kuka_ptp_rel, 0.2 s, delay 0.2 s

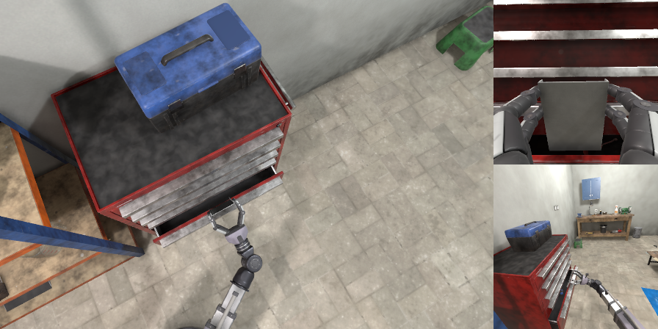R joints -33 47 76 114 -60 -14, 552 560 304, -1 93 36, 100 0 2, 94, tips 18 -57 147, 18 52 146, -18 52 146, -18 -58 147. Torso joints 253. Camera 521 306 1547, 15 28 -95, 88 -48 0

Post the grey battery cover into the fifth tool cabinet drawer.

PTP_REL {A1 -0.94, A2 3.7, A3 3.5, A4 -1.35, A5 1.18, A6 0.34}
GRIP(78.7)
